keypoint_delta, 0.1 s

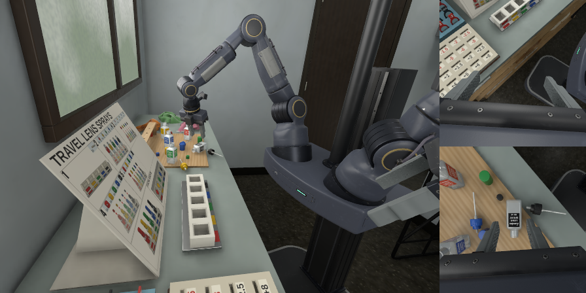R -80 316 925, 16 94 31, 89 0 -46, 46. L 254 174 275, -47 81 36, 62 0 79, 110. Base. Camera 410, 2 37 93, 100 -6 0

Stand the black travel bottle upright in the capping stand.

R499501501507499503503500495 L500500500 B500500500
